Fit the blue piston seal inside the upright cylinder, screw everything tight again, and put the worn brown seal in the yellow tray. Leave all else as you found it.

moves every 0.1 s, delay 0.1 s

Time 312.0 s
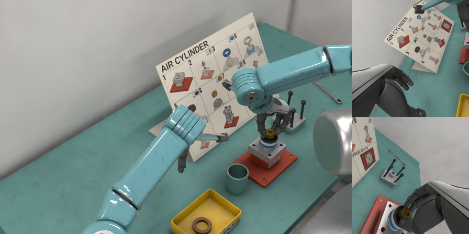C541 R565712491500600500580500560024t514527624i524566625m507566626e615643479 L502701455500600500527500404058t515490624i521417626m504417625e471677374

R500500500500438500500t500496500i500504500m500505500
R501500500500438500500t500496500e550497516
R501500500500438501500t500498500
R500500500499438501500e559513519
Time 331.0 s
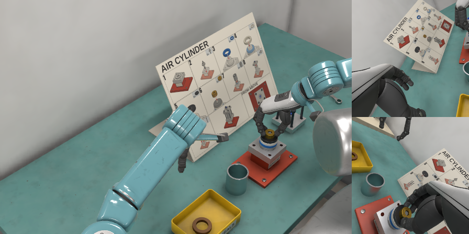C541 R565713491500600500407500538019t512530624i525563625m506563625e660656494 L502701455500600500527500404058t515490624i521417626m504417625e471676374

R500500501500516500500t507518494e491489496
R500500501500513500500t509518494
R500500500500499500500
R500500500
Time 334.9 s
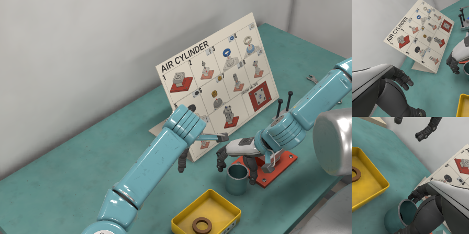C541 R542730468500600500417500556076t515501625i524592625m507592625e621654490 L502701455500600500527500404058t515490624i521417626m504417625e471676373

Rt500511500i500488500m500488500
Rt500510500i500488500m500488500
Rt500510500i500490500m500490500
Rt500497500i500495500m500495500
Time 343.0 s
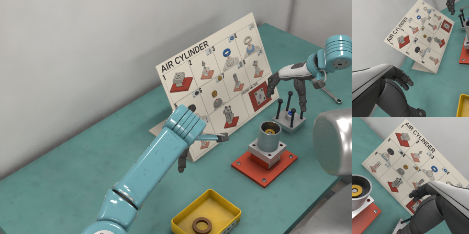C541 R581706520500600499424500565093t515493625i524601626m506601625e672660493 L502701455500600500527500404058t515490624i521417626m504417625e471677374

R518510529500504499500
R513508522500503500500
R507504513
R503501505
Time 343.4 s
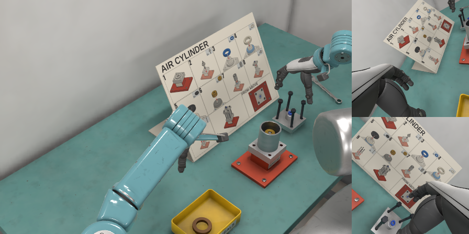C541 R589711533500600499428501570093t515493625i524601626m506601625e675665493 L502701455500600500527500404058t515490624i521417626m504417625e471677374

hold
hold
hold
R500516500
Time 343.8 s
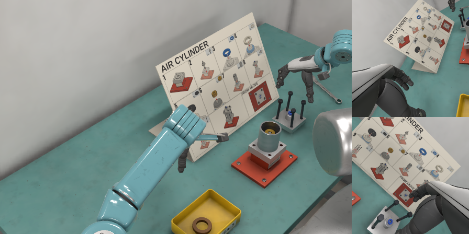C541 R589711534500600500429500570093t515493625i524601626m506601625e676666493 L502701455500600500527500404058t515490624i521417626m504417625e471677374

R500532500e501508502
R500543500e500512504
R499544500e499513504
R500540499
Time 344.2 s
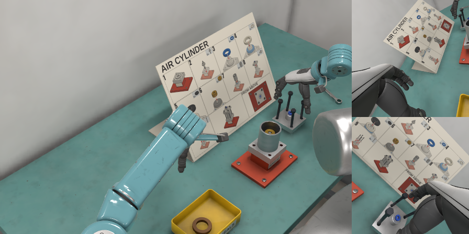C541 R589727534500600500429500570093t515493625i524601626m506601625e675670495 L502701455500600500527500404058t515490624i521417626m504417625e471677374

R500534499
R500525500
R500518500
R500509500
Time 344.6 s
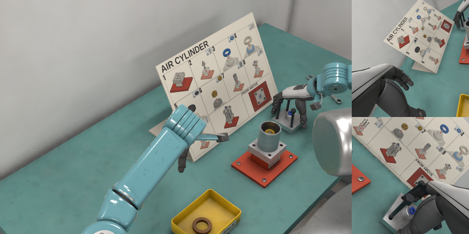C541 R589738534500600500428500570093t515493625i524601626m506601625e675674496 L502701455500600500527500404058t515490624i521417626m504417625e471677374

R500503500
hold
Rt500501500i500498500m500497500
Rt500507500i500493500m500492500
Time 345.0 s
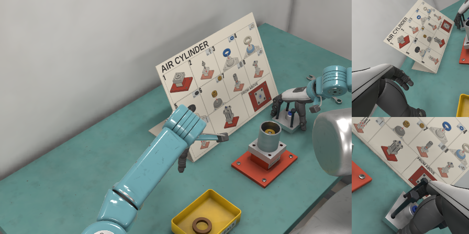C541 R589739534500600500428500570092t515493625i524600626m506600625e675675496 L502701455500600500527500404058t515490624i521417626m504417625e471677374

Rt500511500i500489500m500488500
Rt500510500i500490500m500488500
Rt500509500i500491500m500495500
Rt500503500i499500500
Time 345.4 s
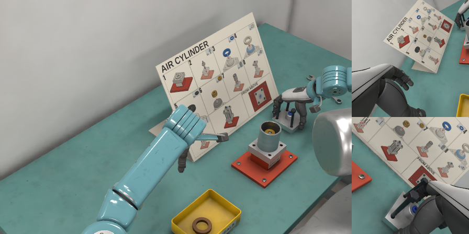C541 R589739534500600500428500570073t515502625i524590626m506590626e675675496 L502701455500600500527500404058t515490624i521417626m504417625e471677374

Rt501517500i499495500m500492499
Rt501530498i499488500m500486498
Rt502533497i499486500m500484497
Rt502534496i499483499m500482497
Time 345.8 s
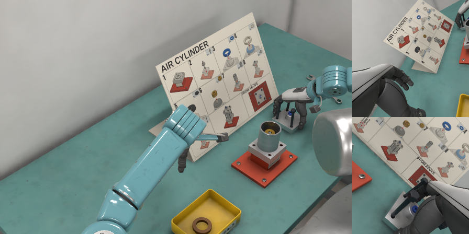C541 R589739534500600500428500570071t515504625i524589626m506589625e675675496 L502701455500600500527500404058t515490624i521417626m504417625e471677374

hold
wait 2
R500490500
R500479500
R500465500e503486496
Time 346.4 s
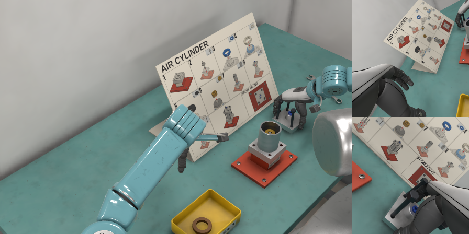C541 R589738534500600499428501570070t515504625i524589626m506589625e675674496 L502701455500600500527500404058t515490624i521417626m504417625e471677374

R500456500e502482494
R500450500
R499449499
R495449493
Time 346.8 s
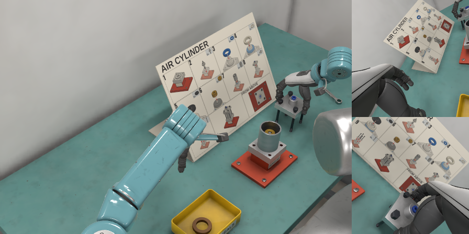C541 R589721534500600500429500570070t515504625i524589626m506589625e676668494 L502701455500600500527500404058t515490624i521417626m504417625e471676374

R491450486e493480496
R487451478e490476495
R484451473e488474494
R482452469e486473493
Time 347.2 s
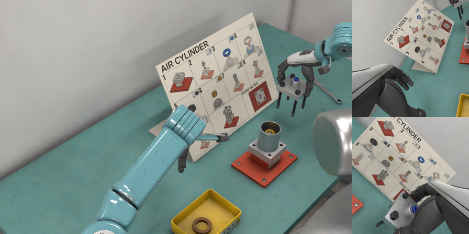C541 R586701529500600500429500570070t515504625i524589626m506589625e674660492 L502701455500600500527500404058t515490624i521417626m504417625e471677374

R480455467e483474493
R478461463e481474492
R476468459
R473479454e476483496
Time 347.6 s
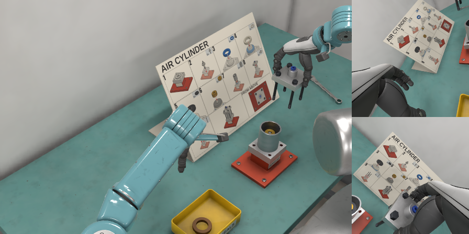C541 R577681513500600500429500570070t515504625i524589626m506589625e665647488 L502701455500600500527500404058t515490624i521417626m504417625e471676374

R472491453e475488498
R475506460e478491499
R481518468e483494499
R490530481e491503504
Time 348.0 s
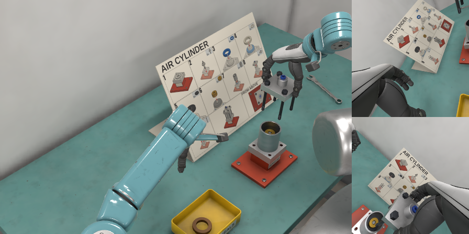C541 R567680495500600500429500570070t515504625i524589626m506589625e656643487 L502701455500600500527500404058t515490624i521417626m504417625e471676374

R497539494t500534495e498510507
R500538501
R501532500
R500524499
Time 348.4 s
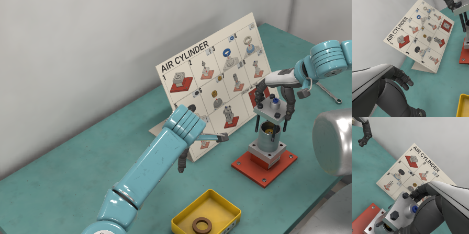C541 R565694492500600500429500570070t514504625i524589626m506589625e655646490 L502701455500600500527500404058t515490624i521417626m504417625e471677374

R500518500
R500509500
hold
Rt503534496i499484500
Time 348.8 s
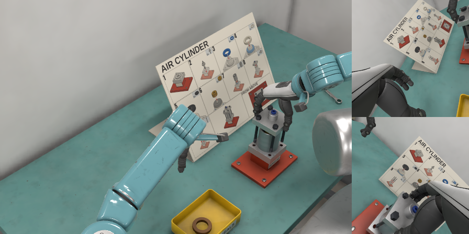C541 R565702492500600500429500570070t514504624i524589626m506589625e654649492 L502701455500600500527500404058t515490624i521417626m504417625e471677374

hold
hold
R500499500
hold
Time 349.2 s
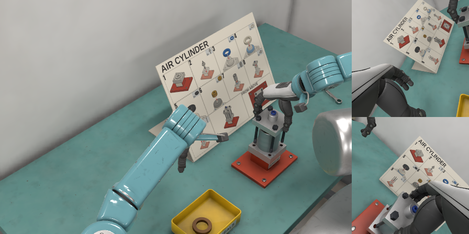C541 R565702491500600500429500570070t515504625i524589626m506589625e654649492 L502701455500600500527500404058t515490624i521417626m504417625e471677374

R499500499500501500500
R499501499
R500502500
R501503500
R500503500
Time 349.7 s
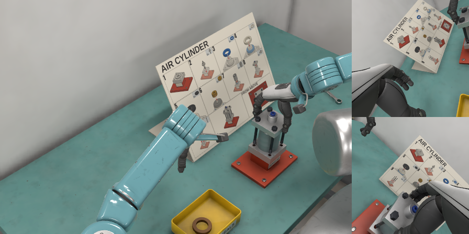C541 R565703491500600500429500571070t515504625i524589626m506589625e654650492 L502701455500600500527500404058t515490624i521417626m504417625e471677374

R500503500
R500504499
R500504499
R500503500
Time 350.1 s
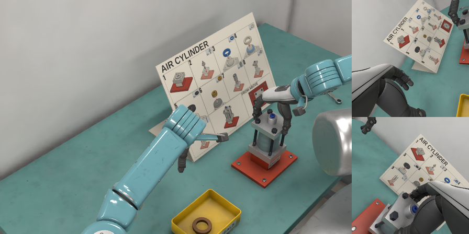C541 R565705491500600500429500571070t515504625i524589626m506589625e654651492 L502701455500600500527500404058t515490624i521417626m504417625e471677374

hold
hold
R501501500t502526498i499488500m499486498
R500500500t501509500i500496500m500495500
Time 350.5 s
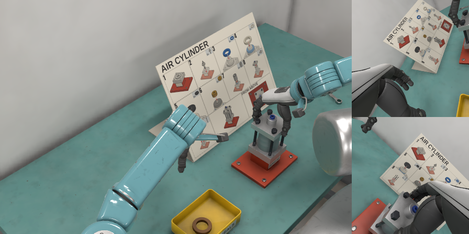C541 R565706491500600500429500570070t515504625i524589626m506589625e654651493 L502701455500600500527500404058t515490624i521417626m504417625e471677374

Rt500499500i500501500m500501500
Rt500499500i500501500m500501500
Rt500499500i500502500m500502500
Rt500499500i500502500m500502500
Rt500495500i500506500m500506500
Rt500492500i500509500m500509500
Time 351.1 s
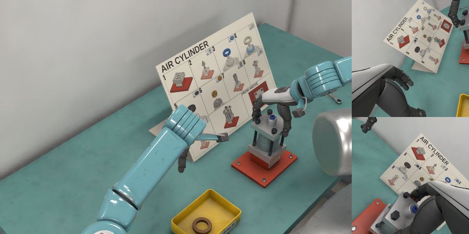C541 R565706491500600500429500571076t515501624i524591626m506591625e653651493 L502701455500600500527500404058t515490624i521417626m504417625e471677374

Ri500507500
Rt500497500
hold
hold
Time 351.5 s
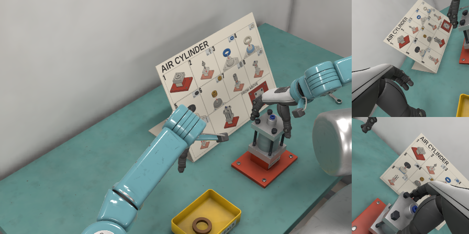C541 R565706491500600500429500571092t515493624i524600626m506600625e653651493 L502701455500600500527500404058t515490624i521417626m504417625e471677374

R501497500
R501487500e502492495
R500476500
R499469499
R500469500
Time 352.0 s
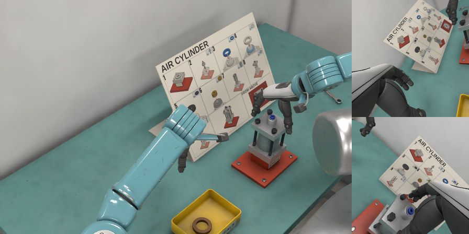C541 R565699491500600500429500571092t515493624i524600626m506600625e654647490 L502701455500600500527500404058t515490624i521417626m504417625e471677374

R500479500
hold
hold
hold
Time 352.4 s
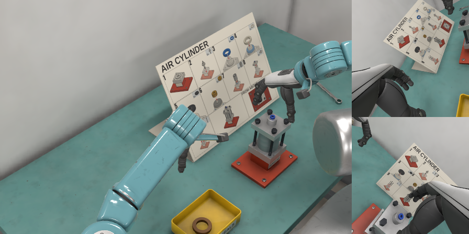C541 R565692491500600500429500571092t515493624i524600626m506600625e655646489 L502701455500600500527500404058t515490624i521417626m504417625e471677374

Ri499500500m500499500
Rt500499500i497502499m499486499
Rt500497500i494504499m498458484
Rt500496499i493505498m499448461
Rt500496499i494503499m501463455
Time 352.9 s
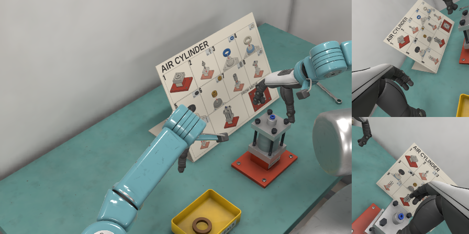C541 R565692491500600500429500571080t515491624i520604625m505569617e654646489 L502701455500600500527500404058t515490624i521417626m504417625e471677374

Rm501485467
Rm501497485
hold
hold
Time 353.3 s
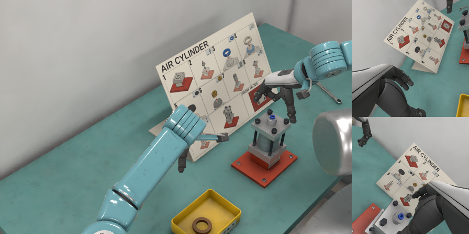C541 R565692491500600500429500571072t515488623i515605624m506544575e654646489 L502701455500600500527500404058t515490624i521417626m504417625e471677374

R501496500500498500500t500505501i500495501
R502492500500495500500t500511501i500490501
R503493500500489500500t500513501i500488501
R503496500500483500500t500513500i500487500
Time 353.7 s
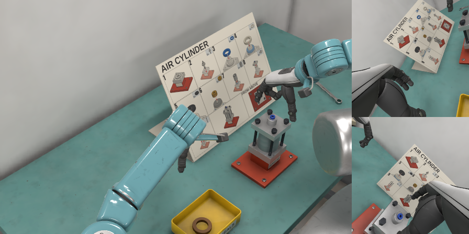C541 R565691491500600500427500568063t515493624i515599625m506544575e655646489 L502701455500600500527500404058t515490624i521417626m504417625e471677374

R503498501500479500500t500512500i500487500e513510504
R503499501500478500500t500513500i500487500
R504500500500479500500t500513500i500487500
R504501500500479500500t500511500i500488500
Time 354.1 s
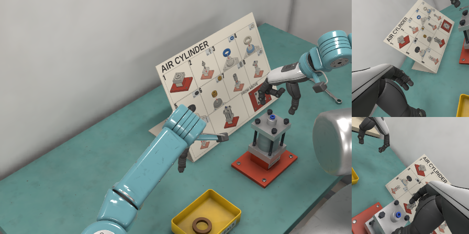C541 R567689491500600500409500542036t515511624i515581625m506544575e661652492 L502701455500600500527500404058t515490624i521417626m504417625e471676374

R504501501500479500500t500509500i500488500
R504501500500479500500t500509500i500490500
R503501500500479500500t500509500i500496500
R503502500500479500500t501502500
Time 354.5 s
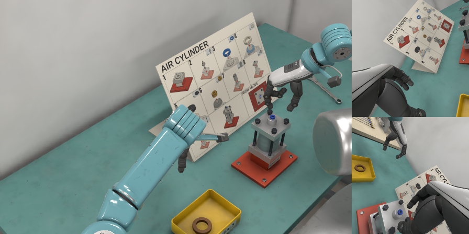C541 R568690491500600500401500516019t515522624i515568625m506544574e663656494 L502701455500600500527500404058t515490624i521417626m504417625e471677374

R504502500500479500500t500503499i500494499m500500499
R504502500500479500500t500501500i500498500m500500499e498509504
R504502500500479500500t500502500e494507504
R503502500500479500500t501508499i501495499m500500499e493509505
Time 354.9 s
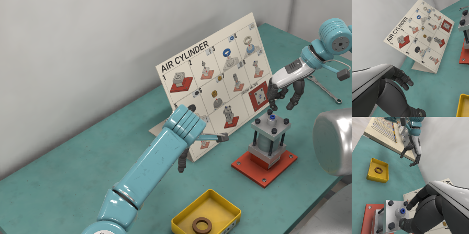C541 R570691491500600500401500486012t515527624i516564625m506544574e662661496 L502701455500600500527500404058t515490624i521417626m504417625e471677374

R503502500500478500500t500499500i500501500m500500501
R503503500500478500500t500504499i500495499m499500500
R503503500500479499500t499499501i499502501m500500501
R503502500500479499500e488503503
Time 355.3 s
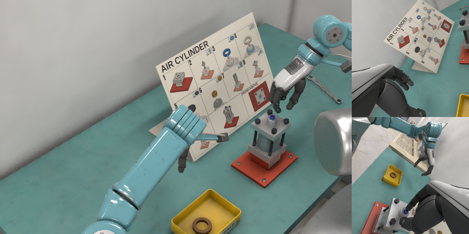C541 R571692491500600500412500452007t515530624i516561625m506543574e658666499 L502701455500600500527500404058t515490624i521417626m504417625e471676373

R503502500500479500500
R503502500500479500500i500501500
R503502501500479500500
R503502500500479500500
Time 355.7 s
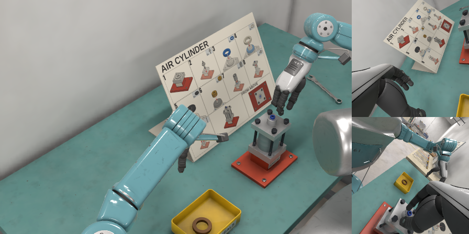C541 R572692491500600500428500431009t515530625i515564626m506543574e654667499 L502701455500600500527500404058t515490624i521417626m504417625e471677374

R503503500500479499500
R504502500500479499500
R503502500500479500500e484499500
R503504500500481500500
